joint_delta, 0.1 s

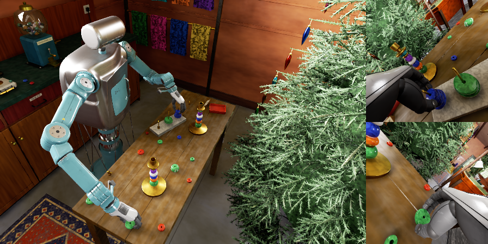R joints 56 83 -80 65 122 -26 -33, 439 -642 28, 0 0 -100, 100 -8 0, 38, tips 16 19 124, 24 72 125, 7 72 125. L joints 34 28 -38 119 25 -86 29, 470 128 84, 0 0 -100, -94 34 0, 27, tips 16 -25 125, 24 -67 125, 6 -66 125. Torso joints 320. Base. Camera 704 -1074 1010, -12 76 -64, 98 21 6

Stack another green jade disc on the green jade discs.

R546549521557414448583485t500505500i500498500m500497499 L501500501501501500500503t500502500i500498500m500497500
